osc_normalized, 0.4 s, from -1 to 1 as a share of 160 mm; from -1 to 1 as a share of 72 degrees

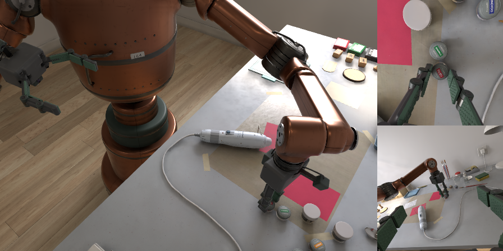R 444 -74 308, 49 85 -16, 85 -51 -13, 138. L 658 376 38, -1 0 -100, 50 -86 0, 36. Camera 987 106 719, -68 10 -73, 15 99 0

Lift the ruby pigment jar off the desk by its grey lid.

[0.039, 0.033, -0.030, 0.003, -0.003, 0.021, -0.42, -0.003, -0.006, 0.055, 0.000, 0.001, -0.004, 0.62]
